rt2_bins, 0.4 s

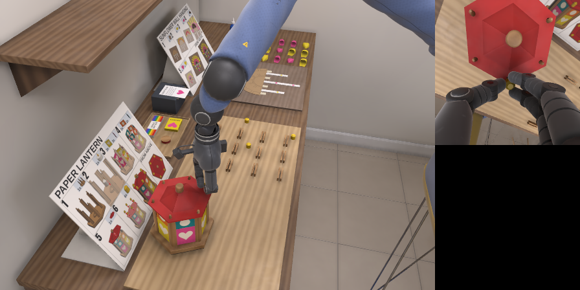R 751 59 990, 3 -7 -100, 47 -88 8, 3, tips 0 -14 176, 15 10 177, -15 13 178. Base. Camera 551 764 1742, 18 -75 -64, -97 -25 1

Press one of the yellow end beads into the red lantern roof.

0 128 129 122 131 125 130 255 128 128 128 128 128 128 128 128 128 128 128 128
